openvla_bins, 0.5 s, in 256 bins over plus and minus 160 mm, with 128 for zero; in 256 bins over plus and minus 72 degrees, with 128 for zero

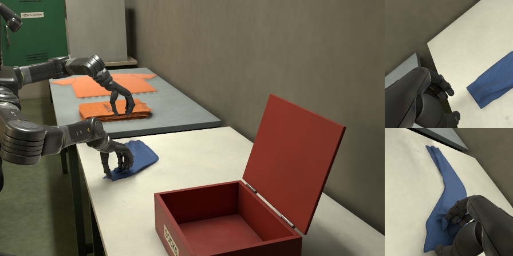R -267 146 1574, 7 92 39, 52 -36 78, 48, tips 15 15 125, 21 78 125, 4 78 125, -13 79 122, -28 81 109. L -289 -63 1875, 1 97 24, -96 8 -27, 29, tips 15 -25 124, 21 -69 125, 4 -69 125, -13 -69 122, -28 -72 109. Base. Camera 620, -1 -95 -30

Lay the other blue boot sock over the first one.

128 132 130 128 128 128 108 128 133 128 128 124 128 128 125 128 128 124 128 128 123 128 128 128 128 128 128 128 77 128 128 128 128 128 128 128 128 128 128 128 128 128 128 128 128 128 128
